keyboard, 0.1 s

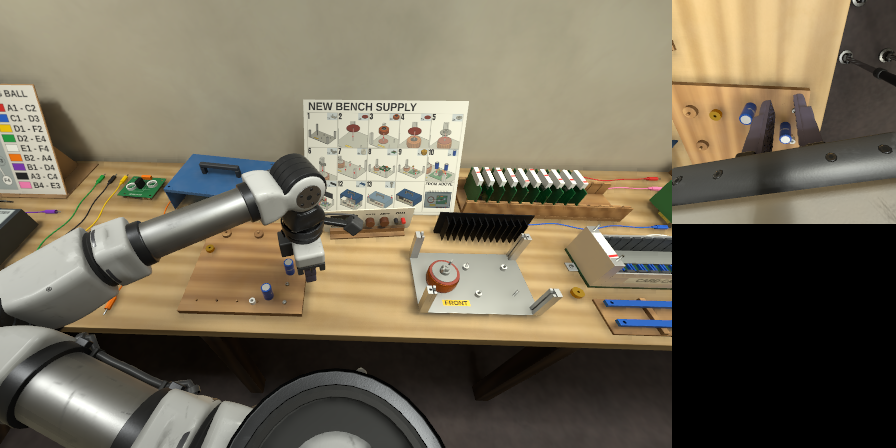R -53 493 321, 1 100 0, 24 0 -97, 23. Base. Head 0 48. Camera 608, 0 74 67, 100 0 0

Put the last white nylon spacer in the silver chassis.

> a23 f5 s3 e1
